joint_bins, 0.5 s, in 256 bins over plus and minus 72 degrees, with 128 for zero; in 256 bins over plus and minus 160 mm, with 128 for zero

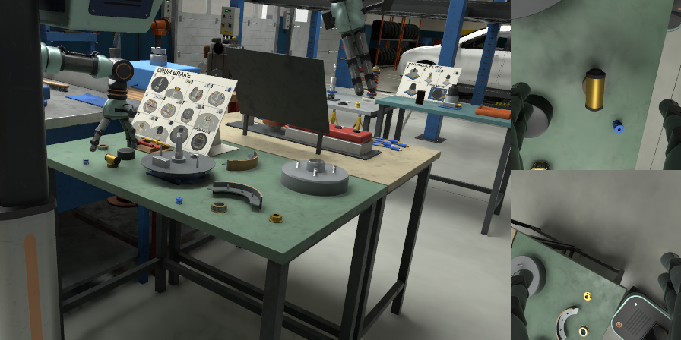R joints -8 113 139 -110 60 25, 434 -369 405, 42 -15 -90, -75 -61 -25, 126, tips 0 -75 146, 12 74 147, -12 74 147. L joints -16 40 100 40 -88 17, 321 424 70, -10 -2 -100, -98 -18 10, 126, tips 0 75 145, 12 -74 147, -12 -74 147. Torso joints 885. Base. Camera -362 -889 490, 67 67 -31, 72 -69 8

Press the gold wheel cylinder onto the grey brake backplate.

128 128 128 128 128 128 255 128 128 128 128 128 128 128 128 128 128 129 128 129 128 128 255 128 127 128 128 129 128 128 129 128 128 128 128 128
